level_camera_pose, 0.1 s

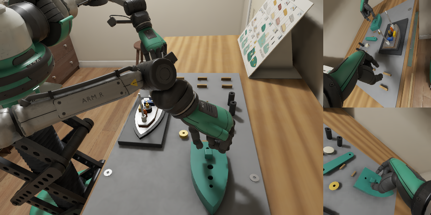R 79 360 330, 1 100 7, 100 0 -9, 20, tips 15 23 125, 15 71 125, 6 43 74, -10 41 66, -22 40 59. L -63 352 714, 0 100 0, -54 0 84, 13, tips 15 -28 125, 15 -66 126, 7 -44 73, -9 -40 66, -21 -39 59. Base. Camera 442, -5 60 80, 100 9 0
R520590333501600507600500491020t500500500i500500500m500500500r500500500l500500500 L484588428500600500446500584013t500500500i500500500m500500500r500500500l500500500 B500500500

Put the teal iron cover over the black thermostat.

R520590333501600507600500490020t500499500 L484588428500600500446500584012t500499500
